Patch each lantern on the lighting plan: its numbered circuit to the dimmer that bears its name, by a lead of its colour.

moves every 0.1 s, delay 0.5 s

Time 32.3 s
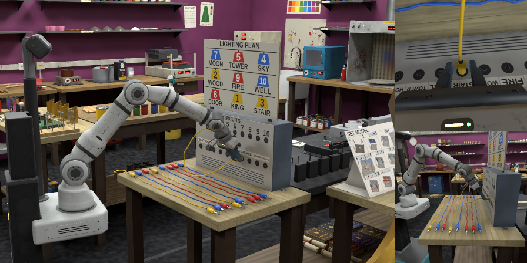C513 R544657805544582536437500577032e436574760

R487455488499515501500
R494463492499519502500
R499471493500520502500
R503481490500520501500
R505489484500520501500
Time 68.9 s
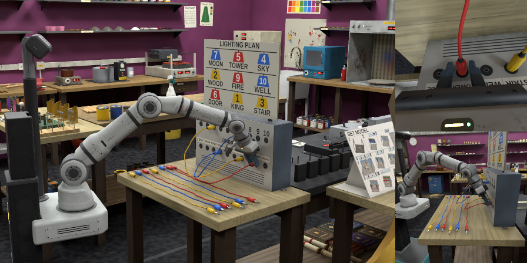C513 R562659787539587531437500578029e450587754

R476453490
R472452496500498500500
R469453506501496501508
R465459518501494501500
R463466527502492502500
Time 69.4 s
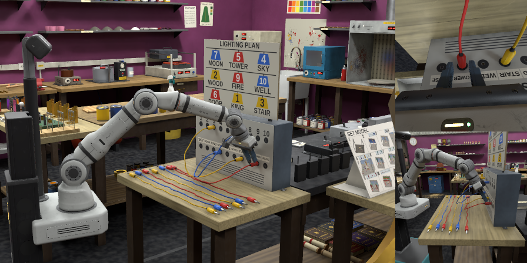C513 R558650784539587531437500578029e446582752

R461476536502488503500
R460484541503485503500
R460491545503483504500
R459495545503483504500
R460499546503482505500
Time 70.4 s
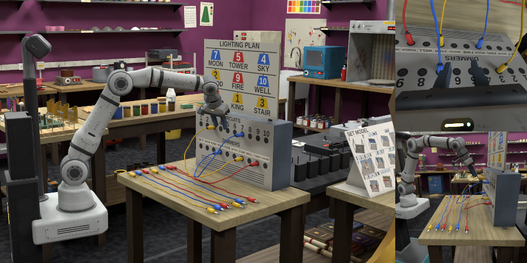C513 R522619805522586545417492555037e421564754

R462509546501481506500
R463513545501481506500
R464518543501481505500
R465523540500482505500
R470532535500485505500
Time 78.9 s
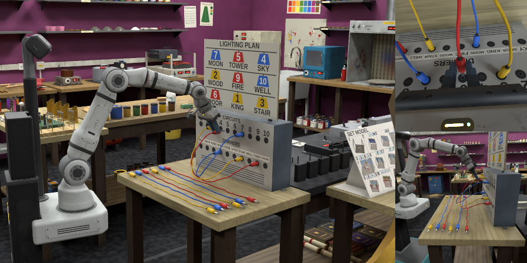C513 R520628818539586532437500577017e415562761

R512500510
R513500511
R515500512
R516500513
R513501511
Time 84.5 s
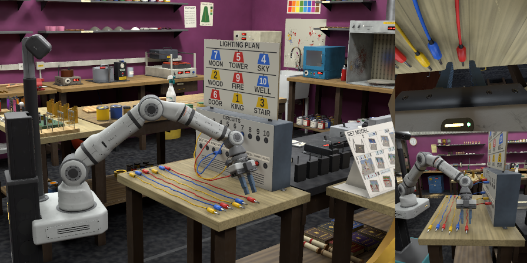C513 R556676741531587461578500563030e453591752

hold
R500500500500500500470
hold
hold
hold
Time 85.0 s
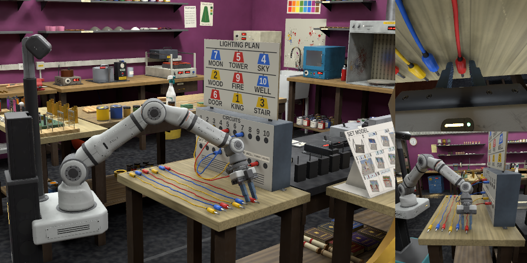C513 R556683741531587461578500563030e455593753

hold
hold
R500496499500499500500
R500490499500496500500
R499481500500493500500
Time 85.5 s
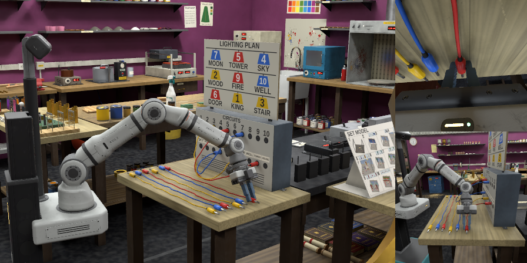C513 R556683741531587461578500563016e455593753

R499473500500489499500
R498468499500486500500
R496464498500483500500
R496464498500481500500
R495464498500480500500
R494466498501480500500
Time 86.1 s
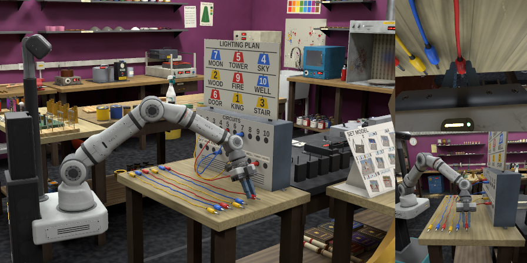C513 R556678741534587463573500568016e453591752

R493466500501480500500
R492466504500480500500
R491465508500480500500
R489465512500479500500
R487465514500479500500
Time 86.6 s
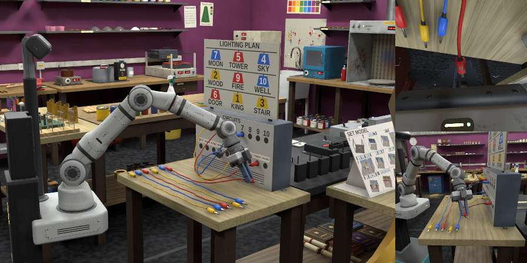C513 R553659740545587478545500589016e440577747

R486465518500480500500
R485465522500480500500
R485466525500479500500
R487468527500479500500
R492473529500480500500
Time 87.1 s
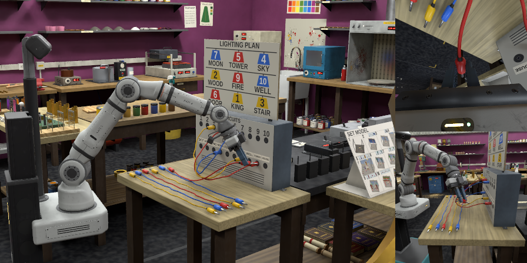C513 R548641745550586495510500600016e429568744

R497479531500480500500
R505489535500480501500
R516501538500480501500
R523511538500481500500
R525516534501484500500
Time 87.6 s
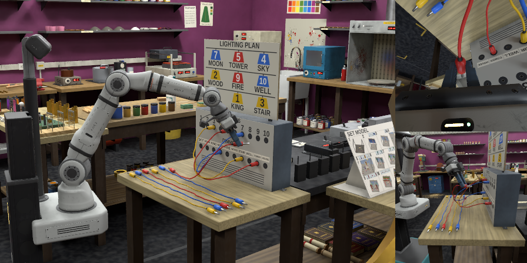C513 R541625757549586513474500597016e421563744

R521514525501487499500
R515512515500491499500
R509508508500495499500
R503503503500498500500
hold
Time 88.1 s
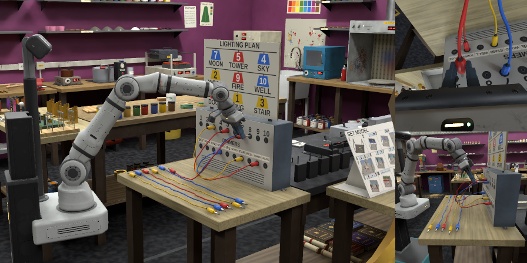C513 R547625774541587527446500584016e429568748

hold
hold
R504501503
R507502506
R509502508
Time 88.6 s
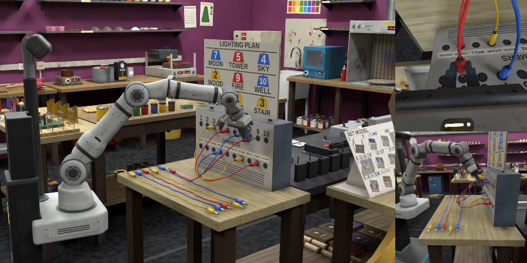C513 R553629780538587532436500577016e439575750

R509500507
R510499507500499500500
R511500508
R513500510500500500500
R513500511
R515500512
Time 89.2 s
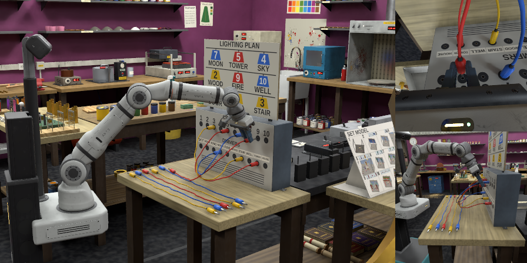C513 R556630783538587532436500577016e442578751

R516500512
R512501510
R509500507
R504500503
R499500499
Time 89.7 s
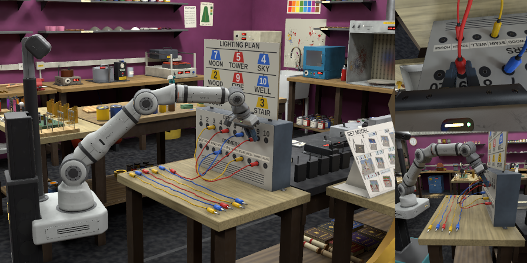C513 R561629787537587531436500577016e449586754

R497500498
hold
hold
R498500498500500500513
hold
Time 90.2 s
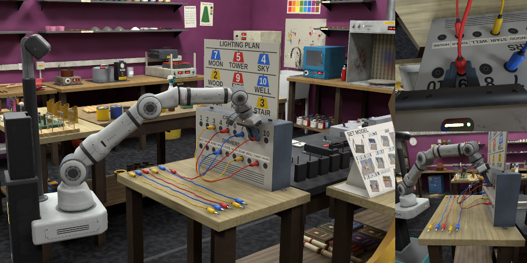C513 R562629788537588531436500577016e449586754

hold
hold
R499498500
R497494498
R494488496
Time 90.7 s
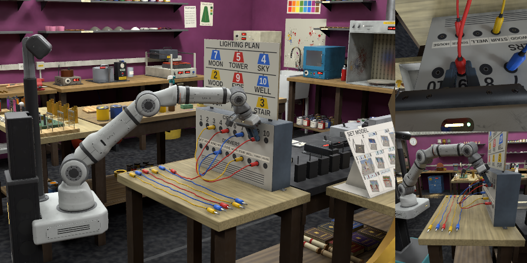C513 R562630788538587531436500577024e448585754

R488480494500499500500
R481475495500496500509
R468475502501491498500
R457480509502487497500
R449487517502484497500
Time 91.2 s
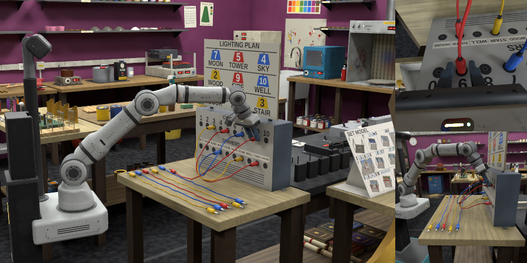C513 R561628787538587532436500577029e448585754

R448494522502482497500
R449502526503482497500
R450505527503482497500
R450508528503482497500
R451510529503482497500
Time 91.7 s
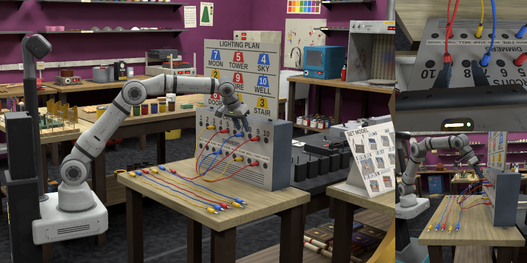C513 R543617789535585540424501565038e431570751

R452511530504482498500
R452511530504482498500
R453513530504483499500
R452514530504483499500
R453515531504483499500
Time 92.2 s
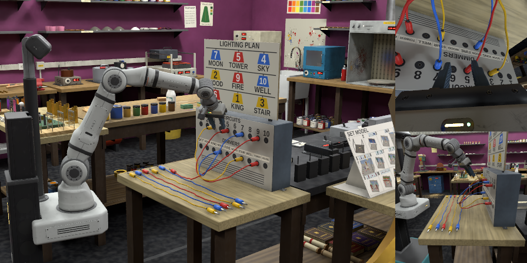C513 R517620803525580554407504538038e413560750

R454517531504482499500
R455519530504482499500
R456522529504483499500
R459526528504484500500
R463532526504485500500
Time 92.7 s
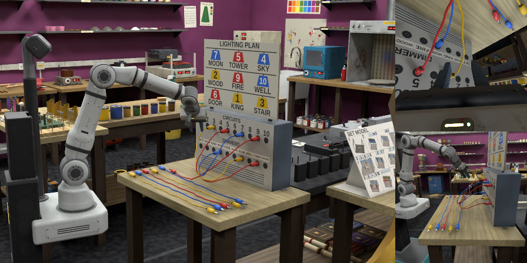C513 R492627818509576565400505508038e403556751

R475542521503488500500
R485548515502491500500
R495552509501493500500
R499552506501493500500
R502547503500494500500
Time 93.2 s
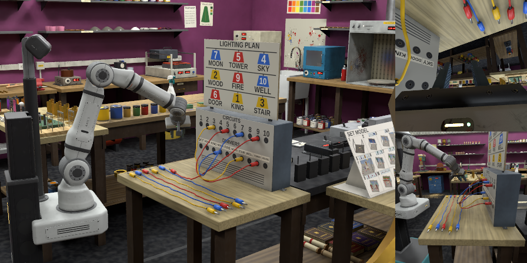C513 R470640832490571570402507479038e402556755

R502539502500494500500
R502527500500495500500
R501518500500496500500
R501509500
hold
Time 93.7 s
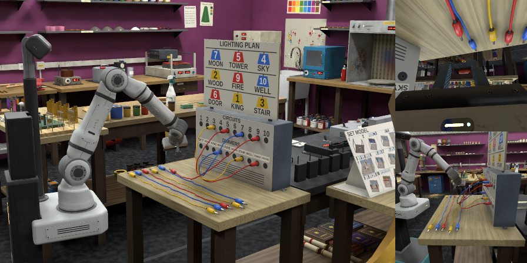C513 R467665838480569569406508466038e417564764

hold
hold
hold
R500504499
R500509499
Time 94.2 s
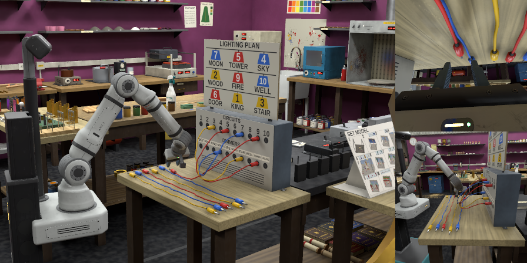C513 R467674838476569568409508460038e423568767

R500515500
R500517500
R500516500
R500512499500501500480
R502507500
R503503501
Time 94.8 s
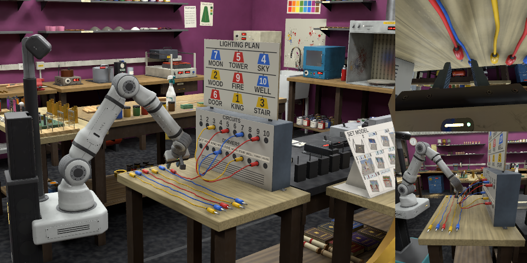C513 R467676838477569568408508460038e424569768

R503501501
hold
hold
R500499500500500500480
hold
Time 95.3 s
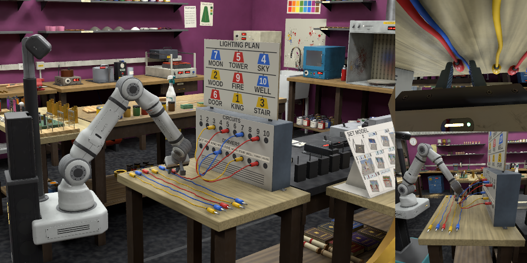C513 R468683838477569568408508461027e428572770

hold
hold
R500499500
R500494500500502500500
R499486500500505500500
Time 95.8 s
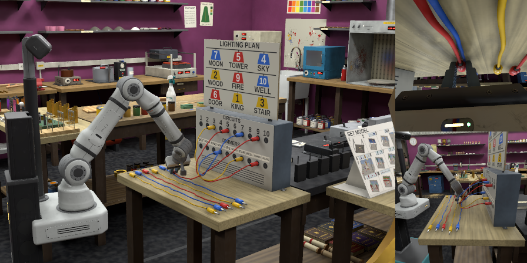C513 R468683838477569568408508461017e428572770

R498475499500508500500
R498465499500511500500
R500454500500515501500
R500447500500517501500
R502443499500518501500
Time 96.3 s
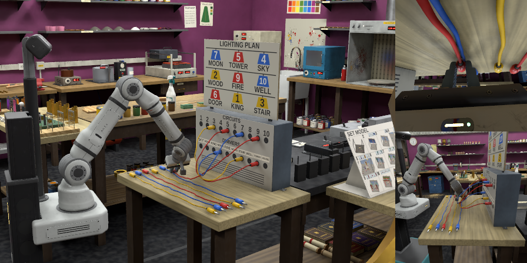C513 R469680838479569569407508464017e426571769

R504444497500519501500
R510447492500519502500
R516450486500520502500
R524456478500520502500
R530461473500520501500
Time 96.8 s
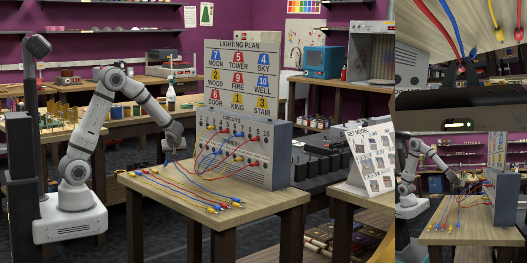C513 R468657838497569572401507490017e407559760

R535466468501519501500
R537471465501519501500
R540477463500519501500
R543484464500520501500
R544500470500520501500
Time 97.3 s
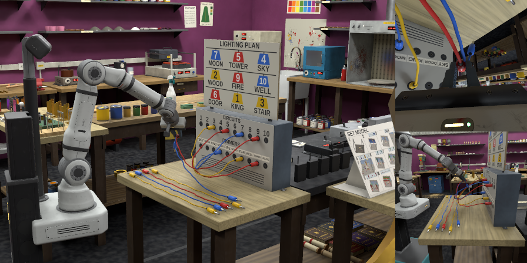C513 R478633829520569569403504525017e391553750

R543517478501518501500
R536534492501514501500
R528546502500511501500
R521552509500508500500
R518551512500507500500
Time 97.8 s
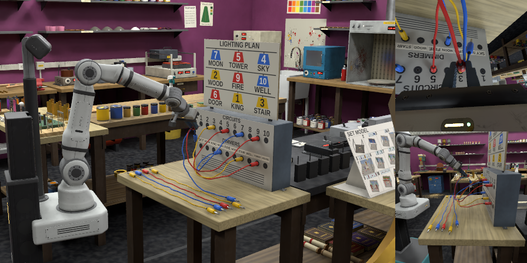C513 R499623812541570559417501556017e392553748

R517546512500507500500
R515537512500506500500
R512525510500506500500
R509514508500505500500
R505505505
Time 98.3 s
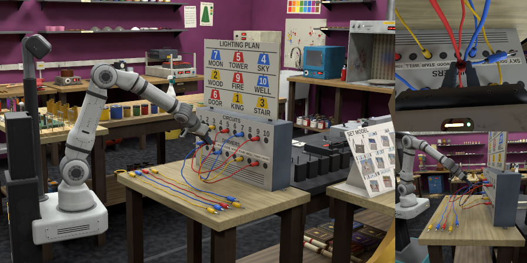C513 R514645813551569551429500571017e409558755

R502501502499501500500
hold
R500500500500500500500
hold
hold
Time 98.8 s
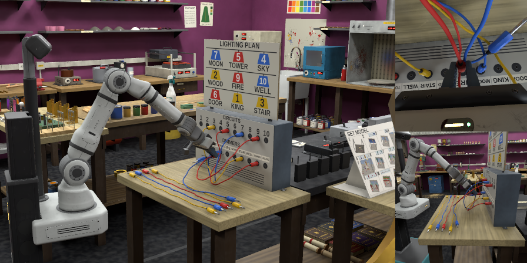C513 R519657817555569546436499577017e417563760

hold
hold
R495498497
R490495493500499500500
R483490487500497500500
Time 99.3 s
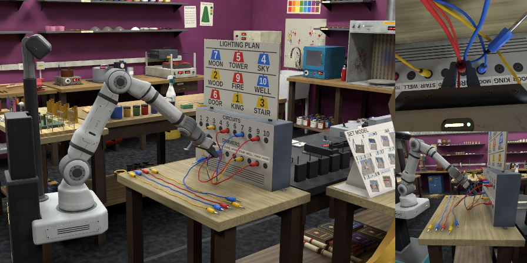C513 R520657817556569546437500577017e417563760

R479484483500496500500
R476473482500492500500
R475462483499488500500
R477455487499485500500
R478454493499483499500
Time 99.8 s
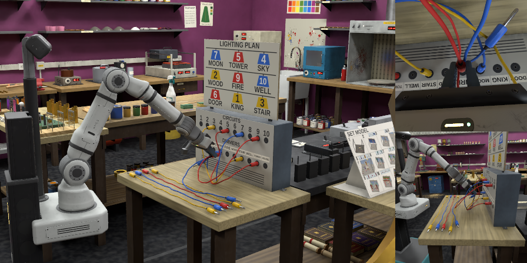C513 R517655816555569546436500577017e416562759

R477462503499482499500
R473472512499481499500
R468486523499481499500
R464497531500481499500
R463507537500481499500
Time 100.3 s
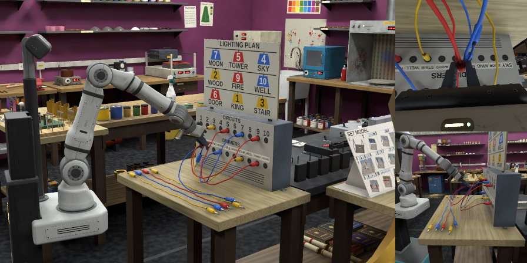C513 R505638808546569555423501564017e401556751

R463514539500482499500
R465521539500482499500
R467526537500481499500
R475533530500481499500
R483540522500481499500
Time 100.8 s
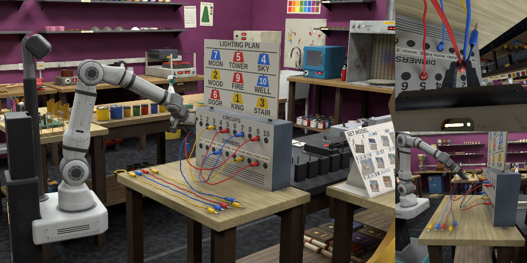C513 R487630819526569567405504532017e393553749

R492546512500482499500
R498549505500483498500
R499543503500485499500
R497534505500487499500
R496523506500490500500
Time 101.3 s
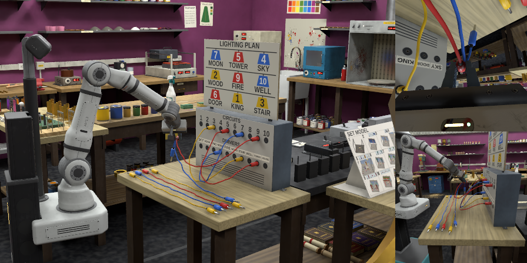C513 R473642835506569572400506503017e397555754

R495514505500493500500
R497506502
hold
hold
hold
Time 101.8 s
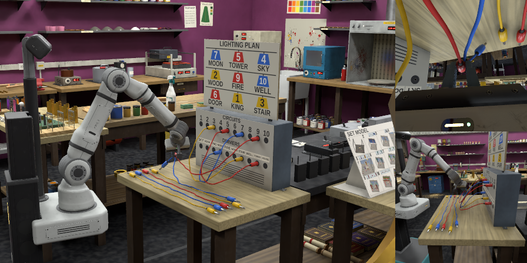C513 R471664839487569571404508474017e417564764

R501503501499501500500
R502506503499503500500
R504511505500506500500
R505515506500508499500
R506519506499509499500
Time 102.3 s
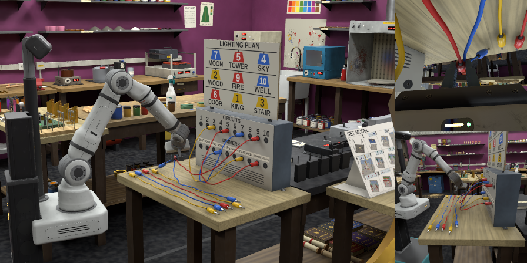C513 R470666839485569571404508472017e418565765

R506521507499509500500
R505523505500507500500
R502522503500505500500
R500518500
R500512500500502500513
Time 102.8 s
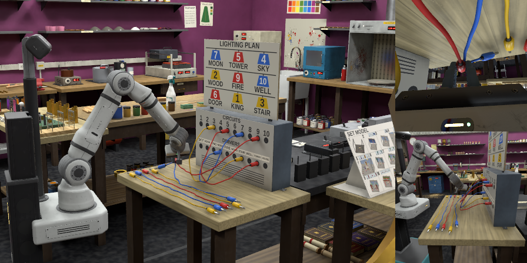C513 R472672842493570571402508482017e420566768

R500506500
R500502500
hold
hold
hold
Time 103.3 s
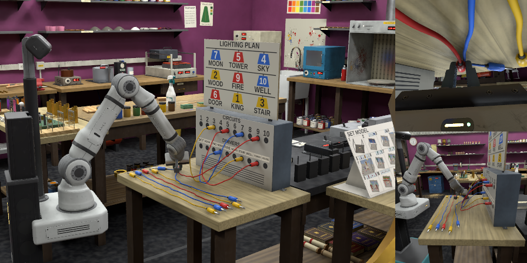C513 R473682843498570572401508490017e424569771

hold
hold
R500496500499498503500
R500493500499495507494
R501494501500492510500
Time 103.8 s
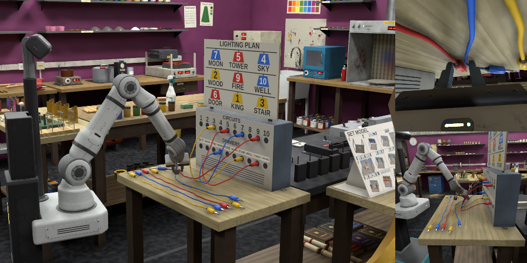C513 R473683843499569572401508491030e424570771

R501498501500489511500
R502501501499487511500
R502502501499488510500
R501503500499492506500
R500503500
hold
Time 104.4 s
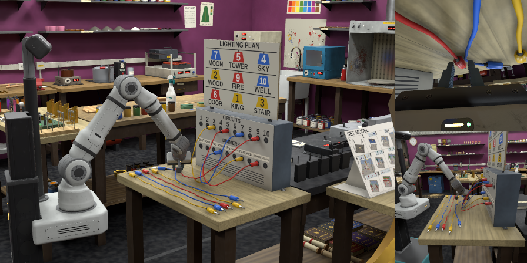C513 R474681844488570571401500484024e426571771

hold
hold
R499500500500500500476
hold
R500500500
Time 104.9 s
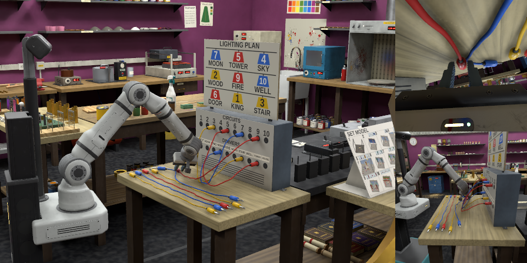C513 R474682844468568566406486469024e434578774

hold
hold
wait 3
R500495500500501499500
R500487500501501497500
R499478500502503495500
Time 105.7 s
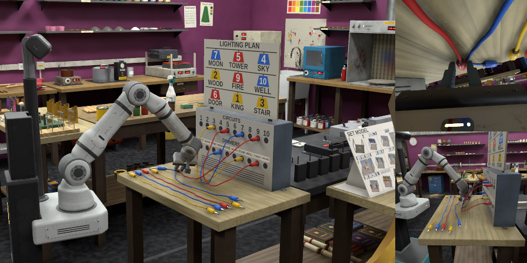C513 R474682844468568566406486469017e434578774

R500473500502507494500
R500477500501507495500
R500487500
R500497500500501499500
hold
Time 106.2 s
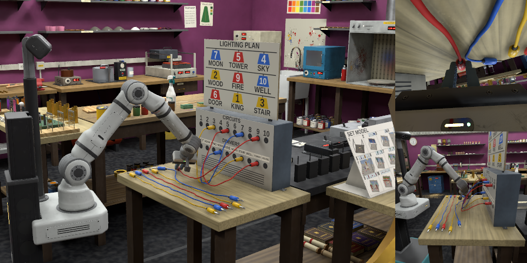C513 R474677844472568568405490471016e431575772

hold
hold
R500494500500502500500
R500485499500504500500
R499473499500508500500
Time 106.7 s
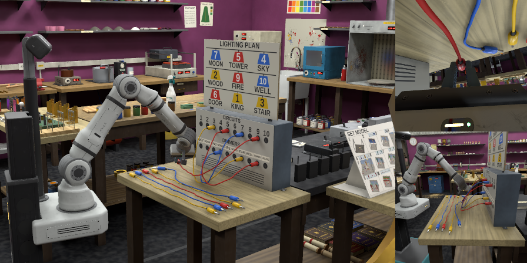C513 R474671844480569570403495477016e425570769

R499463498500511500500
R499453497500514499500
R500446496500516499500
R503444491500518499500
R508446486500519499500
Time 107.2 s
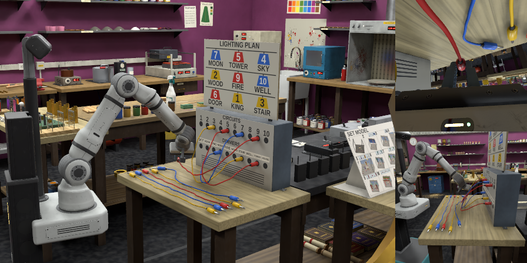C513 R474666844484569571402495483016e421567767

R515452478500520499500
R522458471500520499500
R528465464500520499500
R532471460500520499500
R536478457499520499500
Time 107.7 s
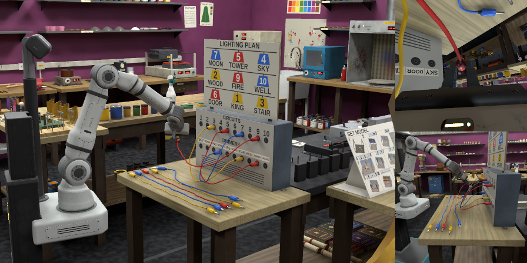C513 R475640840507569572401497512016e401556757

R539486456499520499500
R542501461499520499500
R543517469499518499500
R537536484499514500500
R529548499500510500500
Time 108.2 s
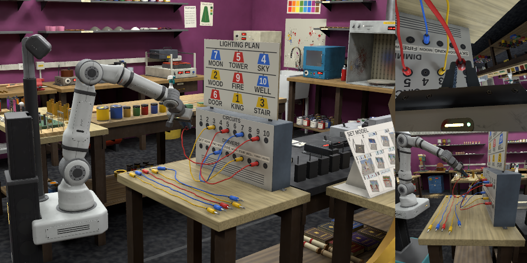C513 R490622822532568565411498546016e391553749

R522554509500506500500
R519553512499505500500
R517547512499505500500
R514539512500505499500
R512526510500505499500
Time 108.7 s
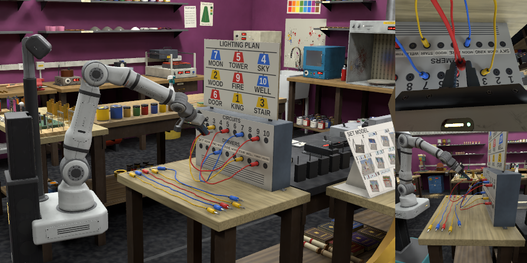C513 R509633810549569553427499569016e401555751

R510515508500505500500
R506506505
hold
hold
hold
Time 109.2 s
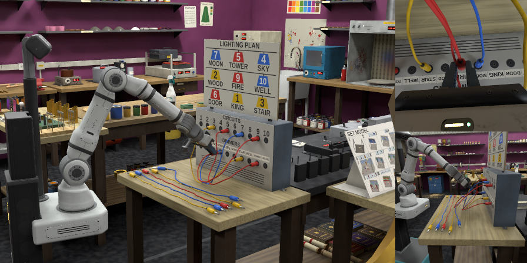C513 R518655816554569548434500575016e416562759

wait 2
R504500505500501500500
R508501509
R510502510500501500500
R510500508
R510499507
